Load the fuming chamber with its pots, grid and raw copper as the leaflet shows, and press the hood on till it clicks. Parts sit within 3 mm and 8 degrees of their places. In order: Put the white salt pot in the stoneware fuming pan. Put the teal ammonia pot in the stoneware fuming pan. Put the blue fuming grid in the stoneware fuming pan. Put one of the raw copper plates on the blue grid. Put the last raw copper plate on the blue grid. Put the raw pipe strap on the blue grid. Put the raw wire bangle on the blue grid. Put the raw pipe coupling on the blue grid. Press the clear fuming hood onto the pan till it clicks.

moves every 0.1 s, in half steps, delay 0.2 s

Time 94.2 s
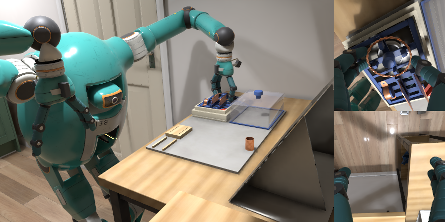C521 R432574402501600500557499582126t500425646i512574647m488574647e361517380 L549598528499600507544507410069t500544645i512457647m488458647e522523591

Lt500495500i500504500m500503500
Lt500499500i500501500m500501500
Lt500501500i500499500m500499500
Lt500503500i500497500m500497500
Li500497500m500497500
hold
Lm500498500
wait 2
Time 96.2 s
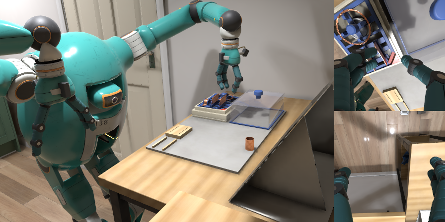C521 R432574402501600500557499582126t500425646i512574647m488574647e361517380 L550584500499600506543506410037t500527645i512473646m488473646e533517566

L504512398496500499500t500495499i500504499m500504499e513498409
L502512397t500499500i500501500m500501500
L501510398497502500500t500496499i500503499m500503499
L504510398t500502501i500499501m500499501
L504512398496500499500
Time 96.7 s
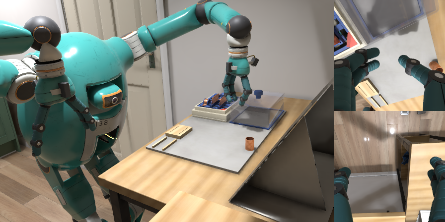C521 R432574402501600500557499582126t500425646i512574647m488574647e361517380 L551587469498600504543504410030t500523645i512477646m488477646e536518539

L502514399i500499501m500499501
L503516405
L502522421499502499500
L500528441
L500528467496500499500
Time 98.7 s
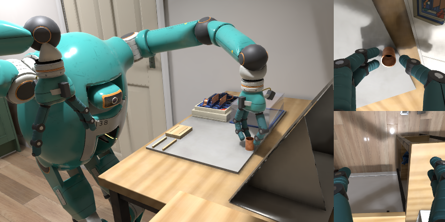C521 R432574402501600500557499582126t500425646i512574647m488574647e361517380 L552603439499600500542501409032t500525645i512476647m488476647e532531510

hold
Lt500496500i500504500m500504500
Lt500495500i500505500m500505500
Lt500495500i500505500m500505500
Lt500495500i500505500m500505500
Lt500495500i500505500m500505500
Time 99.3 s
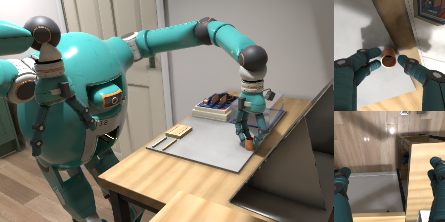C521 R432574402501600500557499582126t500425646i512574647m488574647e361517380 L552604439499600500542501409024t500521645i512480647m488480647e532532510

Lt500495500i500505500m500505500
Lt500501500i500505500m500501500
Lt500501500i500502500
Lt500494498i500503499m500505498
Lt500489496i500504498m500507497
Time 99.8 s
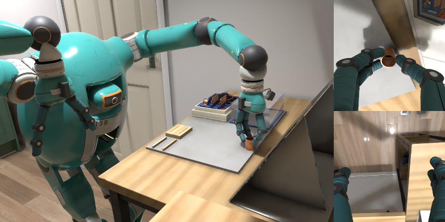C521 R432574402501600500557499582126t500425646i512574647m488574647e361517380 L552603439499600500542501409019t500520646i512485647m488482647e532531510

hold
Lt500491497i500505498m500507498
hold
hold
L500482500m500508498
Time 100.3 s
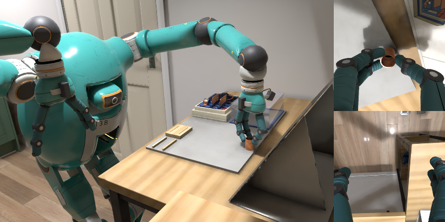C521 R432574402501600500557499582126t500425646i512574647m488574647e361517380 L552604439499600500542501409016t500517645i512485647m488482647e533532510

L500462506
L500438521500498500500e501458523
L499426540501496501500
L499430564501496501500
L497448584501496501500
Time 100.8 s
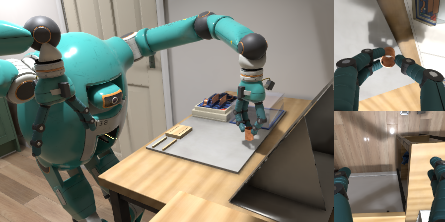C521 R432574402501600500557499582126t500425646i512574647m488574647e361517380 L552590445499600500544501410016t500517645i512485647m488483647e533524515

L499462594501496501500t500491497i500506498m500509497
L496474599501496501500t500490496i500507497
L496486602503496503500t500489496i500508497m500510496
L498492603504496501500
L498496603504496501500e492488592
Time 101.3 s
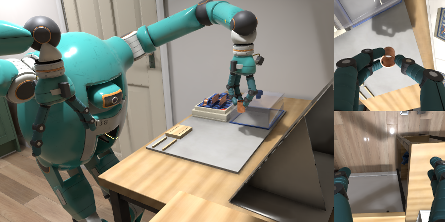C521 R432574402501600501557499582126t500425646i512574647m488574647e361517380 L551582468498600501547502412015t500517645i512485646m488483647e536516541

L498496603501496501500
L496496602501496501500
L498496603501496501500
L499496602503496503500
L499496602504496501500
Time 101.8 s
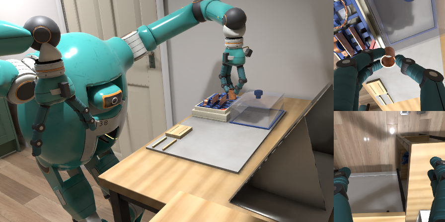C521 R432574402501600500557499582126t500425646i512574647m488574647e361518380 L550581499498600503551503414015t500517645i512485646m488483647e532516567

L498498601503496500500
L496502596501496501500
L498510582501496501500
L499520564
L499524534503498500500
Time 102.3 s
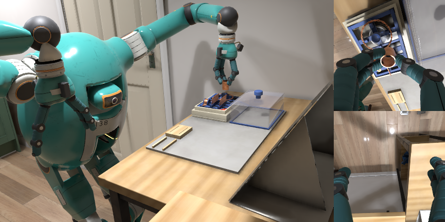C521 R432574402501600500557499582126t500425646i512574647m488574647e361518380 L549581523497600504553505416015t500517645i512485646m488483647e522520589

L499522513503498500500
L500516503
hold
hold
hold
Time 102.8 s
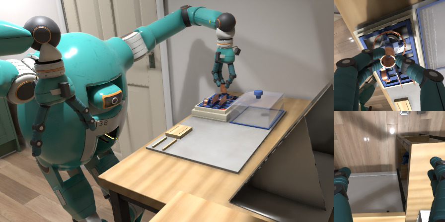C521 R432574402501600500557499582126t500425646i512574647m488574647e361518380 L549586528497600505554506416015t500517645i512485646m488483647e520521593

L500500500501500501500
L503502500502500504500
L503506500502500504500
L501510501
L500512500
L500512500
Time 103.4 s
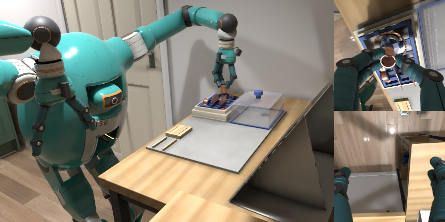C521 R432574402501600500557499582126t500425646i512574647m488574647e361518380 L550587528495600506554508416015t500517645i512485646m488483647e521522592

L500510500
L500510500
L500510500
L500510500
L499512499
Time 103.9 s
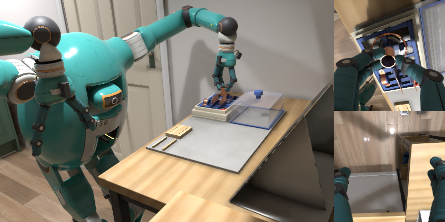C521 R432574402501600500557499582126t500425646i512574647m488574647e361518380 L550590528495600506554508416015t500517645i512485646m488483647e521522591

L499512499
L500510500
L500510500
L500508500
L500504500
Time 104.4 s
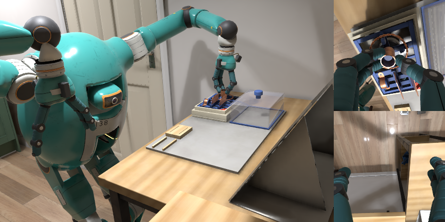C521 R432574402501600500557499582126t500425646i512574647m488574647e361518380 L549593528495600506554508416015t500517645i512485646m488483647e522522591

hold
hold
Lt500495498i500504499m500505499
Lt500501500i500501500m500501500
Lt500502500i500498500m500499500
Lt500503500i500497500m500497500
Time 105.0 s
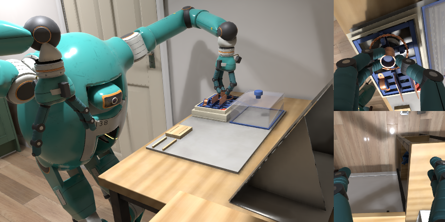C521 R432574402501600500557499582126t500425646i512574647m488574647e361518380 L549593528495600506554508416017t500517645i512485647m488482647e522523591

Lt500503500i500497500m500497500
hold
hold
hold
hold
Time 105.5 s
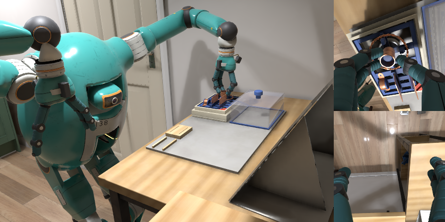C521 R432574402501600500557499582126t500425646i512574647m488574647e361518380 L549594528495600506554508416024t500521646i512482647m488479647e522523591

Li500499500
Li500498500
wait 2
L500482500
L504464496t500504500i500496500m500497500
L522454476499496499500t500508500i500492500m500493500e509482478
L539454454497494497500
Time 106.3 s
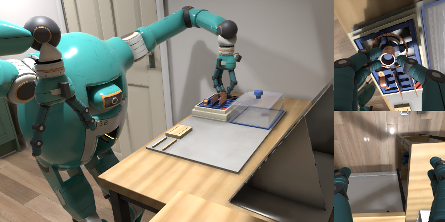C521 R432574402501600500557499582126t500425646i512574647m488574647e361518380 L550590527495600506554508416026t500522646i512479647m488479647e521522591

L554460435497492497500
L562472426497492497500
L566478422497492497500
L564480423496492496500
L555484434496492496500m500500499
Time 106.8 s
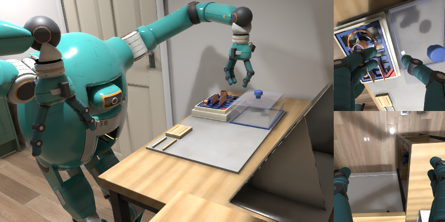C521 R432574402501600500557499582126t500425646i512574647m488574647e361518380 L564580510496600503560505420040t500529646i512472647m488472647e530518574

L546492447498494496500
L531502466498496496500
L516512482
L505510494
hold
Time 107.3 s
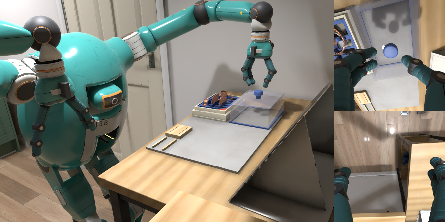C521 R432574402501600500557499582126t500425646i512574647m488574647e361518380 L575580498499600501564502423040t500529646i512472647m488472646e535518560

L500500500
hold
hold
L500506500e496492502
L500514500e499498501
L500518500e500504503
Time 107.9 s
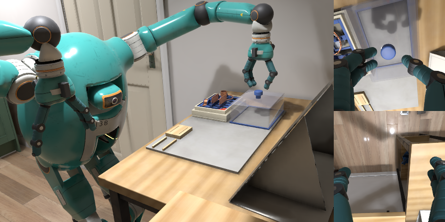C521 R432574402501600500557499582126t500425646i512574647m488574647e361518380 L575580498499600501564501423040t500529646i512472647m488472646e535518560

L500524500
L500522500
L500518500t500496500i500505500m500504500
L499514501t500495500i500506500
L499510501t500495500m500504500
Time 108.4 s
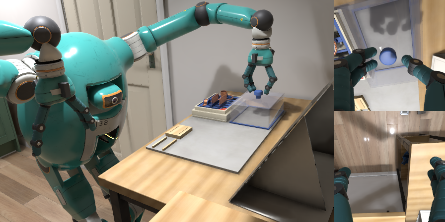C521 R432574402501600500557499582126t500425646i512574647m488574647e361518380 L575586498499600501564501423039t500529646i512472647m488473646e535519560

Lt500495500i500506500m500504500
Lt500495500i500506500m500504500
L501500499t500495500i500506500m500504500
Lt500495500i500506500m500504500
Lt500500499i500501500m500504501
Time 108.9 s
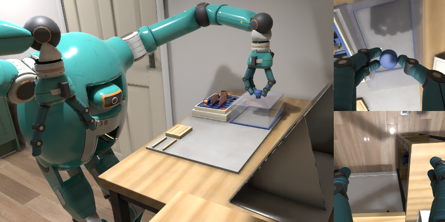C521 R432574402501600500557499582126t500425646i512574647m488574647e361518380 L575587498499600501564501423024t500521646i512480647m488479646e535520560

Lt500501500i500501499m500504500
Lt500490497i500509497m500506498
Lt500480493i500516494m500512495
Lt500480492i500517494m500513495
L500500500m500513495
Lt500481492i500518494m500514495
Lt500479491i500520493m500516494
Lt500476489i500521492m500518493
L500498500t500475488i500522491
L500484500
L500464500
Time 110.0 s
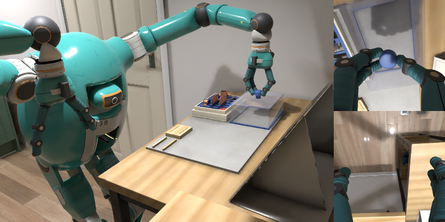C521 R432574402501600500557499582126t500425646i512574647m488574647e361518380 L575587498499600501564501423019t500518645i512482647m488482646e535520560

L496436502
L492416506
L484408512
L471412520
L453434533
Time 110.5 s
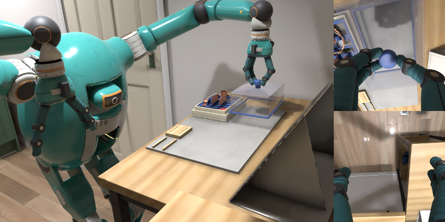C521 R432574402501600500557499582126t500425646i512574647m488574647e361518380 L573570499499600501564501423019t500518645i512482647m488482646e533515562

L438460544e473484559
L429494551e471496571
L425520553
L426534552
L433538547
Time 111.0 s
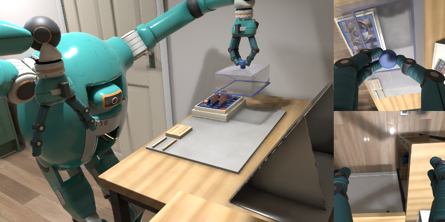C521 R432574402501600500557499582126t500425646i512574647m488574647e361517380 L559561509500600501564501423019t500518645i512482647m488482646e526513578

L447540538
L462540527
L478534515
L493524505
L499512501
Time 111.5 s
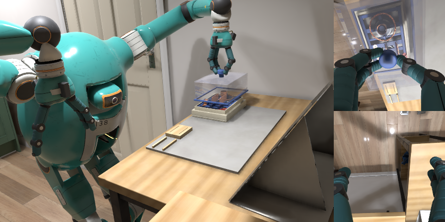C521 R432574402501600500557499582126t500425646i512574647m488574647e361518380 L544572519499600501564501423019t500518645i512482647m488482646e520518590

hold
hold
hold
L501500499500498500500
L500506497503498500500
L499508499503498500500
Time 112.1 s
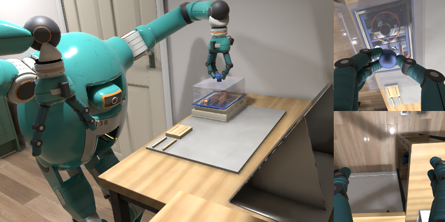C521 R432574402501600500557499582126t500425646i512574647m488574647e361517380 L544575520499600501564501423019t500518645i512482647m488482646e521518590

L499508501
L500508500
L500510500
L500510500
L500508500
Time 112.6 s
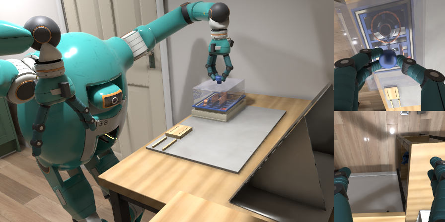C521 R432574402501600500557499582126t500425646i512574647m488574647e361517380 L544577520499600502565502424019t500518645i512482647m488482646e521518590

L500508500
L500508500
L500506500
hold
hold
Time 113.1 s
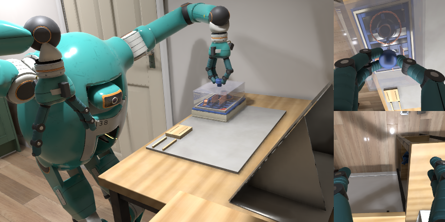C521 R432574402501600500557499582126t500425646i512574647m488574647e361517380 L544580520499600502565502424019t500518645i512482647m488482646e521519590

L500498500
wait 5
L500504500
L500508500
L500512500
L500514500
L500516500
L499518501
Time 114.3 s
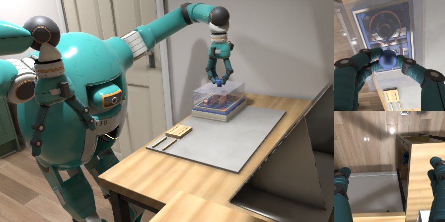C521 R432574402501600500557499582126t500425646i512574647m488574647e361517380 L544580520499600502565502424019t500518645i512482647m488482646e521519590

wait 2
L500512500
L500506500
L500502500
L500498500
L500496500
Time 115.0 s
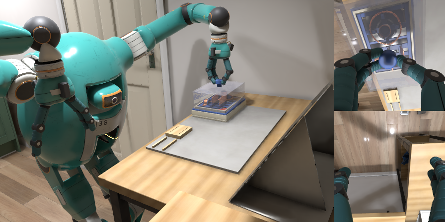C521 R432574402501600500557499582126t500425646i512574647m488574647e361518380 L544580520499600502565502424019t500518645i512482647m488482646e521519590

L500494500
hold
hold
hold
L500498500
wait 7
L500500500t500482492i500515494m500513495
Lt500495498i500505499m500504499
Lt500501500i500499500m500499500
Lt500502500i500498500m500498500
Lt500503500i500497500m500497500
Lt500504500i500495500m500496500
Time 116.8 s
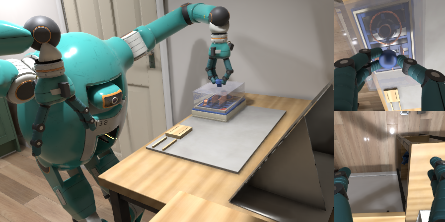C521 R432574402501600500557499582126t500425646i512574647m488574647e361517380 L544580520499600502565502424023t500520645i512480647m488480647e521519590

Lt500505500i500494499m500494500
Li500496499m500496500
Lm500498500
hold
L500496500
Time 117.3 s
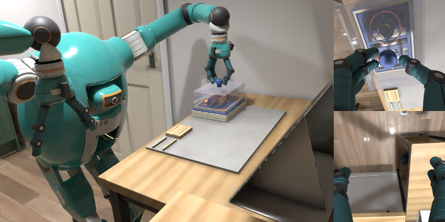C521 R432574402501600500557499582126t500425646i512574647m488574647e361517380 L544580520499600502565502424034t500526645i512474646m488474647e521519590

L500486500
L500470500i500501500
L500452500
L500438500
L500432500
L500434500
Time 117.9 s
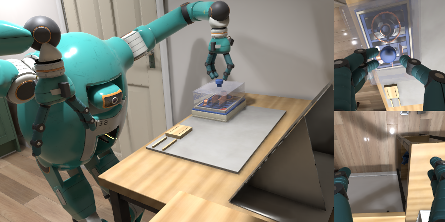C521 R432574402501600500557499582126t500425646i512574647m488574647e361517380 L544570520499600502565502424034t500526645i512475646m488474647e521518590

L500442500
L499452499
L500466500
L500480500
L500492500
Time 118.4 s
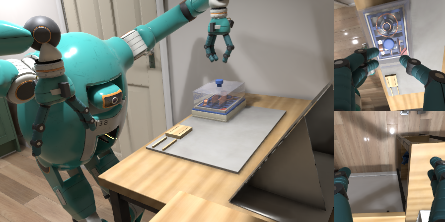C521 R432574402501600500557499582126t500425646i512574647m488574647e361517380 L544556520499600502565502424034t500526645i512475646m488474647e521515588

hold
hold
hold
hold
hold
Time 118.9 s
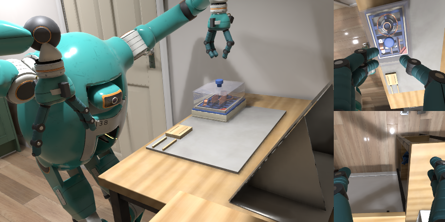C521 R432574402501600500557499582126t500425646i512574647m488574647e361517380 L544554520499600502565502424034t500526645i512475646m488474647e521515587

hold
hold
hold
hold
hold
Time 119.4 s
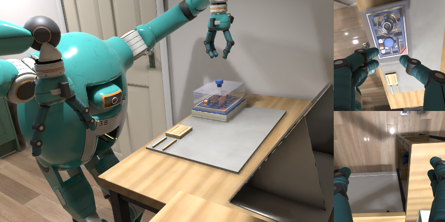C521 R432574402501600500557499582126t500425646i512574647m488574647e361517380 L544554520499600502565502424034t500526645i512475646m488474647e521515587

done
